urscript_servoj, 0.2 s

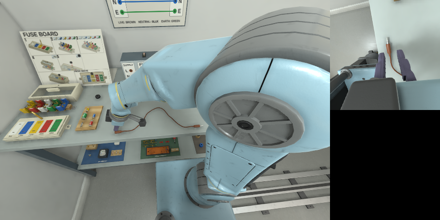R joints -81 7 -31 123 24 44 -81, 275 362 908, -3 42 -91, 100 7 0, 25. Torso joints 350. Camera 15 179 1331, 62 -5 -78, -9 -100 0
servoj([-1.4050, 0.1306, -0.5472, 2.1503, 0.4264, 0.7599, -1.4215])
rq_move(167)
set_torso([0.350])

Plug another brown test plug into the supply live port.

servoj([-1.3822, 0.1546, -0.5218, 2.1707, 0.4996, 0.7297, -1.4991])
